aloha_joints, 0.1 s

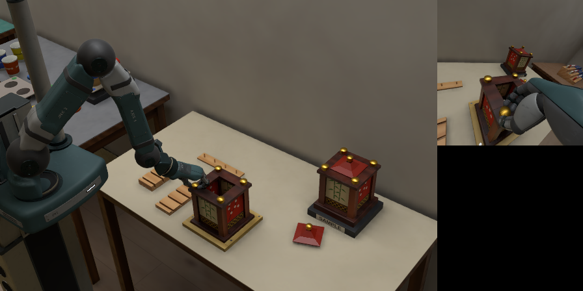R joints -57 38 134 -34 32, 285 408 188, -19 31 -93, 85 53 1, 20, tips 16 30 124, 24 66 126, 6 64 124. Torso joints 753. Base. Camera 1257 -616 1361, -52 62 -59, 80 60 -7
[-1.000, 0.659, 2.344, -0.596, 0.565, 0.21, 0.016, 0.030, 0.124, 0.024, 0.066, 0.126, 0.006, 0.064, 0.124, 0.753, 0.000, 0.000, 0.000]

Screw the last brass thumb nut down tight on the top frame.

[-1.017, 0.633, 2.298, -0.461, 0.311, 0.32, 0.015, 0.024, 0.124, 0.024, 0.073, 0.125, 0.006, 0.070, 0.125, 0.753, 0.000, 0.000, 0.000]
